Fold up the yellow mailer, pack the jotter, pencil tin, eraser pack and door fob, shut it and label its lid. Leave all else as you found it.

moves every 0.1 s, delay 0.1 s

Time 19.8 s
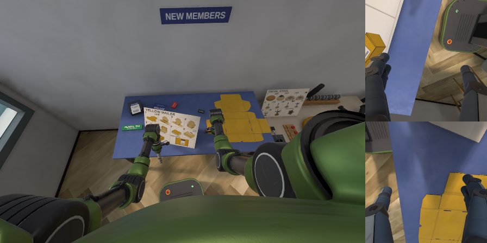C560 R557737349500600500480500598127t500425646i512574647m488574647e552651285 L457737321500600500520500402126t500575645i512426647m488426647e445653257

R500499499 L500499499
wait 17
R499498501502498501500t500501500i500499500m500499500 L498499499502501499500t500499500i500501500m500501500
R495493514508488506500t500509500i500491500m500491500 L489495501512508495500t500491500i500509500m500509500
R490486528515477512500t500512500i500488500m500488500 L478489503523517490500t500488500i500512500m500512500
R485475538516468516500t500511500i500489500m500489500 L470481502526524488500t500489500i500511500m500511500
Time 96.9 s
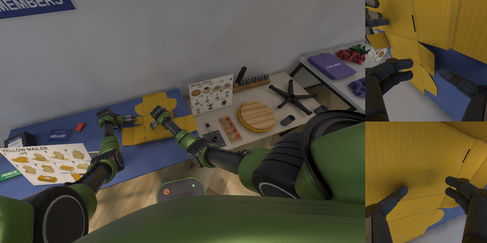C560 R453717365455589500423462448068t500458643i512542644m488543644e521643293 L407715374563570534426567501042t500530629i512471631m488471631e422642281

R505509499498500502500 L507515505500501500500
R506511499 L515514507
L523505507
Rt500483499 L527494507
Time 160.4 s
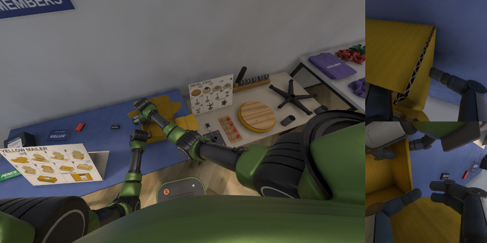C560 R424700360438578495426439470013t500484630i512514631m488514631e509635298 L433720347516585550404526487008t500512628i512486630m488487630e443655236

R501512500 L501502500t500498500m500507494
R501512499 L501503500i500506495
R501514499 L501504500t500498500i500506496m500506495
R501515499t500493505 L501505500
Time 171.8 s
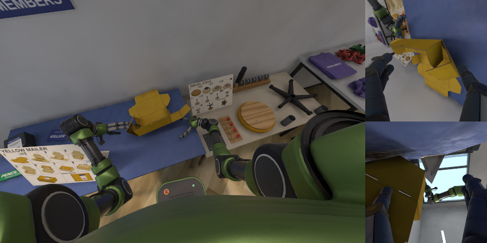C560 R492704352405513470530498405127t500425646i512574647m488574646e551654276 L411673335570563533434575499121t500570646i512431647m488431647e432653251

R511502477t500499500
R512501477
R512500477
R512500477
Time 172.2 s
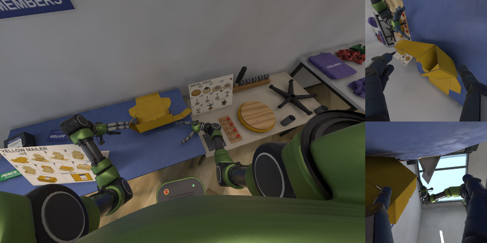C560 R496705344405513470530498405127t500424645i512574647m488574646e552655268 L411673335570563533434575499121t500570646i512431647m488431647e432653251

R512500478
R512499477
R512499478
R508499484
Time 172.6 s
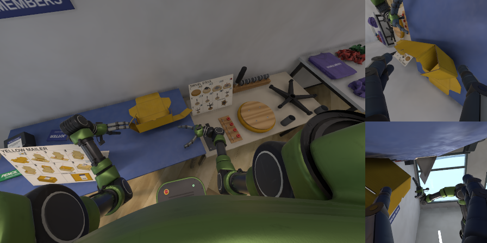C560 R500705337405513470530498405127t500424645i512574647m488574646e552655262 L411673335570563533434575499121t500570646i512431647m488431647e432653251

hold
hold
R501500499
hold
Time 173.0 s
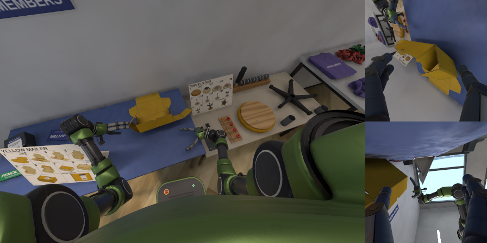C560 R502705334405513470530499405127t500424645i512574647m488574646e551655259 L411673336570563533434575499121t500570646i512431647m488431647e432653252

R503500499 L503498501t500497500i500503500m500503500
R520499497 L519489513499498504500t500489500i500512500m500512500
R538499496 L538480529498497508500t500489500m500512500
R537499496 L555476541498495511500t500489500i500511500m500511500
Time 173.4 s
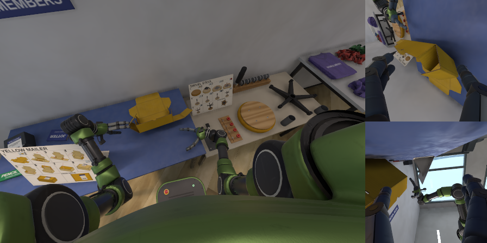C560 R506705333405513470530498405127t500424646i512574647m488574646e552655259 L415671338568565533432573497107t500563646i512439647m488439647e433653254

R522500498 L562478544498494513500t500489500i500511500m500511500
R507500499 L566489541498493511500t500489500i500512500m500512500
L566500536498492508500t500489499i500511498m500511498
L557509528497492505500t500498500i500501500m500501500
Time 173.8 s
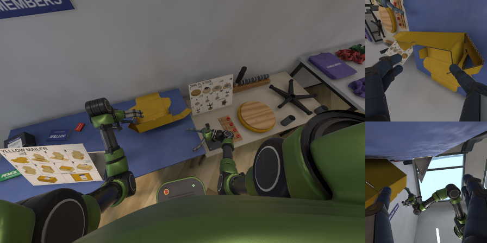C560 R513705332405512470530498405127t500424646i512574647m488574646e551655259 L436665354555575536422562490081t500550646i512452647m488452647e438652261

L544511520498494503500t500494500i500505500m500505500
L526508511499496501500t500498500i500502500m500502500
Lt500494499i500506499m500506499
Lt500499498i500501498m500501498
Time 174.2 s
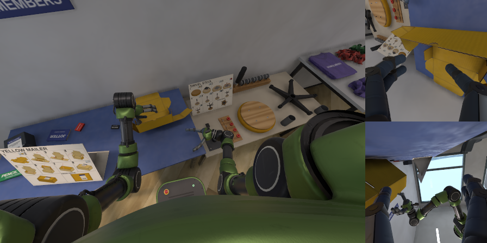C560 R513705332405513470530498405127t500424646i512574647m488574646e551655259 L450669361550578537421559483071t500544646i512456646m488457646e441651264

L500499499t500497500i500502500m500502500
Lt500501498i500499499m500499499
Lt500501499
hold
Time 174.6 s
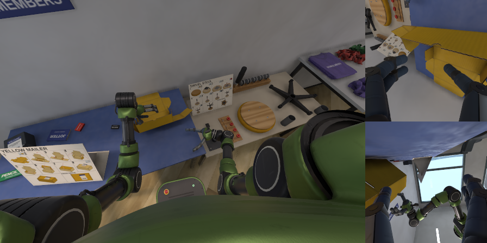C560 R513705332405513470530498405127t500424646i512574647m488574646e552655259 L451669361550578538421559482068t500543643i512458645m488458645e441651265

L500501498
L501509494
L503519489
L506523483
L509520477
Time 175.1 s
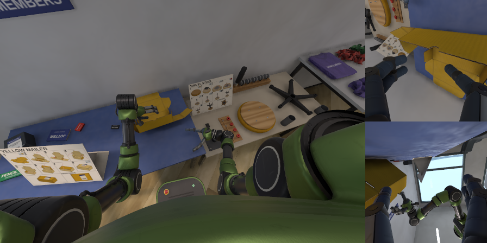C560 R513705332405513470530498405127t500424646i512574647m488574646e552655259 L452673359550578538421559482068t500543643i512458644m488458644e442652260

L510517474
L510517472
L510519473
L510521474
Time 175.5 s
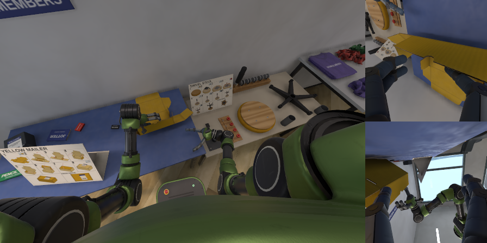C560 R513705332405513470530498405127t500424646i512574647m488574646e552655260 L455679351550578538421559482068t500543643i512458644m488458644e443654252

L509522476
L508524477
L508525478
L508527479
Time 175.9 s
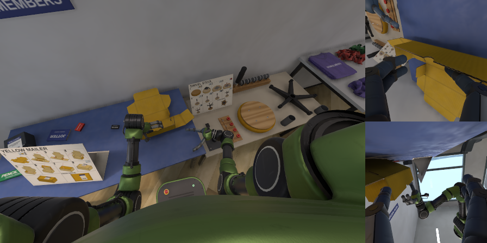C560 R513705332405513470530498405127t500424646i512574647m488574646e552655260 L459689342550578538421559482068t500543643i512458644m488458644e443655239

L507528481
R501498499 L506529483
R506484502 L505530486
R512468504 L504530489499500501500
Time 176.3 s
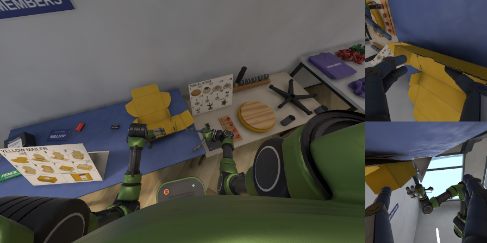C560 R514705333405513470530498405127t500424646i512574647m488574646e551655259 L461699336550578538421559482068t500543643i512458644m488458644e443655231

R517455506 L501525504494499504500
R518454506 L498517521488498507500
R513467505 L495512533486498508500
R507483503 L492513536488499507500
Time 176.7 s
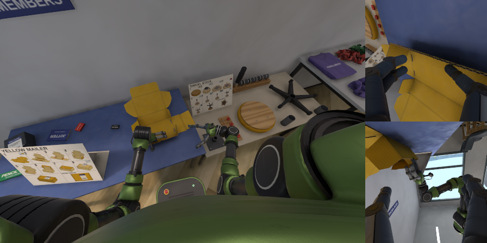C560 R519690335405513470530499405127t500424646i512574647m488574646e551655258 L461708339545583531419553476068t500543643i512458644m488458644e444655243

L490516534
L488517531
L491517522
L494516512
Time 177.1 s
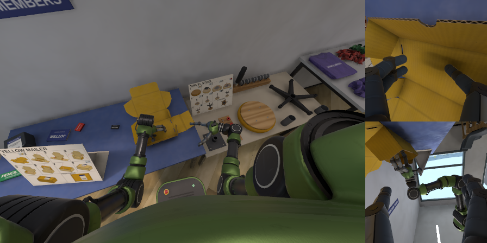C560 R520688335405513470530498405127t500424646i512574647m488574646e551655256 L458713349541588524416547472068t500543643i512458644m488458644e444654254

L497515506
L498514504
L505513501t500504501
L513512497t500507501
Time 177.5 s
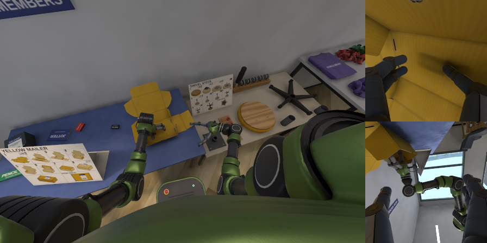C560 R520688336405513470530499405127t500424646i512574647m488574646e551656258 L456717354540588524416546472063t500538642i512458644m488458644e444653260

L521511493500500499500t500509502
R498500503 L527511488t500510502
R485499517499497500500 L529511485t500511503
R468497534498493500500 L528510484t500512503
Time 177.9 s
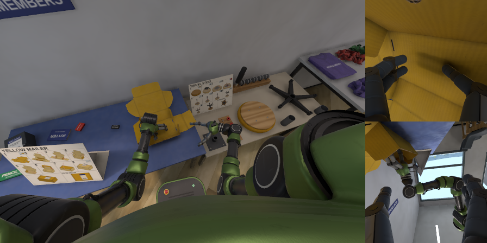C560 R520688336406513470530498405127t500424646i512574647m488574646e552656259 L462718352538589524415544472063t500538641i512458644m488458644e446653258

R455497548496491500500 L523511487t500513503
R450498553496491499500 L517512489t500513503
R450503555495493497500 Lt500513502
R453508555494495496500
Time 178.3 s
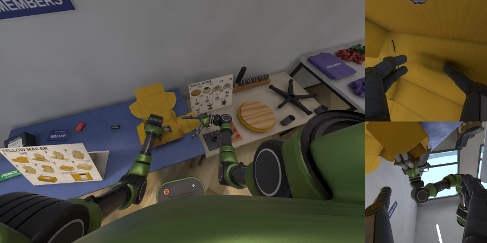C560 R504687352410511459541494409127t500424646i512574647m488574646e553653281 L468717350537589525414543472067t500542643i512458644m488458644e447653257

R464513547491499495500 L503514493t500512502
R476515536490502495500 L500514494
R488512521492503496500 L500514495
L501513495t500514502
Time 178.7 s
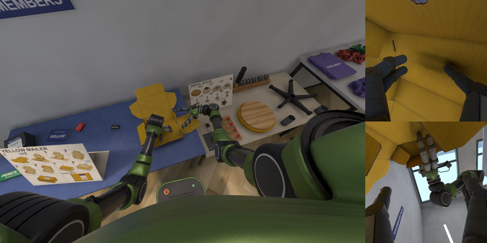C560 R492692368411511456542482411127t500424646i512574647m488574646e550646299 L468717350537590524414543472066t500540643i512458644m488458644e447653257

hold
Lt500516501
Lt500516501
Lt500517501
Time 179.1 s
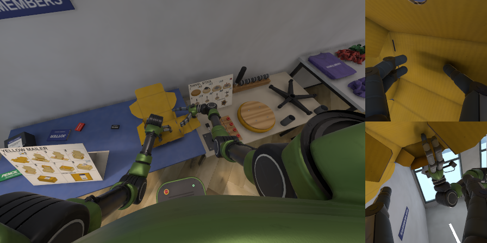C560 R491692370411511457541480411127t500424646i512574647m488574646e550646300 L467717350538589524415544472066t500541644i512458644m488458644e447653257

hold
Lt500518500
R499500501 Lt500519500
hold
Lt500519500
Lt500519500
R500500500 Lt500520500
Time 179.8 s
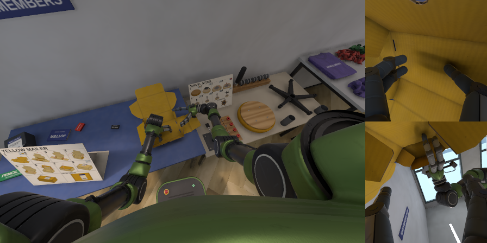C560 R491693370411511457541480411127t500424646i512574647m488574646e550646301 L468717350538589524415544471067t500542643i512458644m488458644e446653257

hold
R496501502500502500500
R487503507500506500500 Lt500521500
R479506511500509500500 Lt500521499
R475507514501511500500
R476509515499510499500
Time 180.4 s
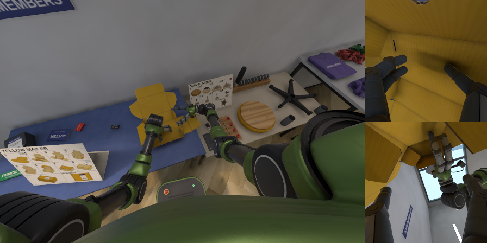C560 R485694373407511465533480407127t500424646i512574647m488574646e548646300 L468717350538589524415544471068t500542643i512458644m488458644e446653257

R481514516495508498500 Lt500521500
R487516513491505498500
R494514506490503498500 Lt500521500
R499508497493501498500 Lt500522500
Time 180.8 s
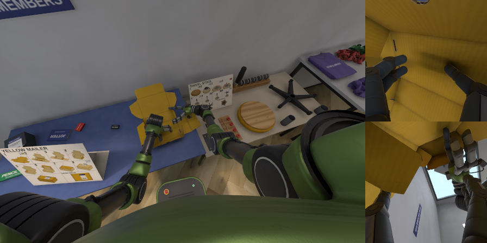C560 R480699378405510471525472407127t500424646i512574647m488574646e546643305 L468717350538589524415544471068t500542643i512458644m488458644e446653257

R504503489500498499500
R507500485504496500500
R509499483505496501500
R509498483504496501500t500501500
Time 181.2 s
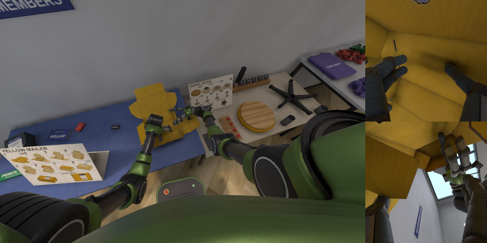C560 R482700374406511468528474408127t500424645i512574647m488574646e547645301 L468717351538589524415544472068t500543643i512458644m488458644e446653257

R509499483503495501500
R509499483502495501500 Lt500522499
R509500483501495501500
R509500483500495500500
